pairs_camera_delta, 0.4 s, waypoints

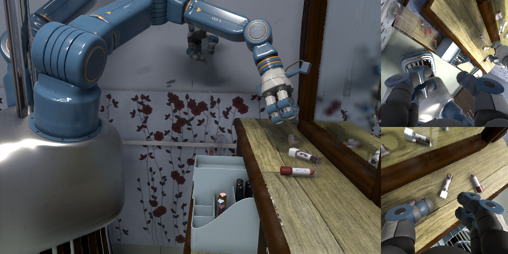R 236 -28 764, 29 93 -22, -58 -1 -81, 38, tips 0 -31 116, 15 30 117, -15 30 117. L 45 -251 1062, 15 97 -17, 60 -23 -77, 39, tips 0 32 116, 15 -30 117, -15 -30 117. Camera 473, 2 -97 -25

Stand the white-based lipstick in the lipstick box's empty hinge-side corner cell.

R: position x=+0 y=+4 z=+1 rotation rx=+0.3 ry=+6.2 rz=+1.5 grip=+1 thumb thumb_x=+0 thumb_y=+0 thumb_z=+0 index index_x=+0 index_y=+0 index_z=+0 middle middle_x=+0 middle_y=+0 middle_z=+0 | L: position x=+5 y=+2 z=+1 rotation rx=-2.9 ry=-3.7 rz=-4.6 grip=+1 thumb thumb_x=+0 thumb_y=+1 thumb_z=+0 index index_x=+0 index_y=+0 index_z=+0 middle middle_x=+0 middle_y=+0 middle_z=+0
